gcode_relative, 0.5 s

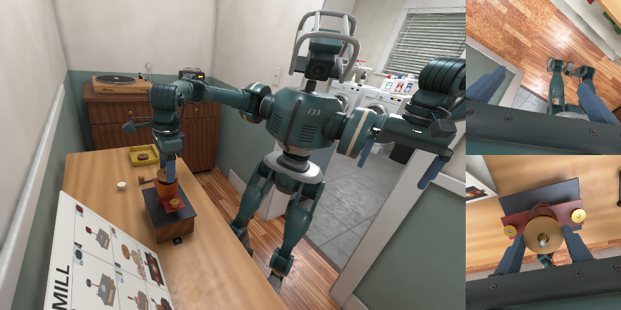R 583 -179 185, 0 0 -100, -41 -91 0, 57. L 357 312 316, 0 0 -100, 0 -100 0, 110. Base. Camera 912 220 529, -76 -45 -47, -56 82 13

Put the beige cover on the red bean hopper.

T1 G91 G1 X-0.7 Y0.3 Z-12.9 A0.0 B0.0 C0.0 S46.8
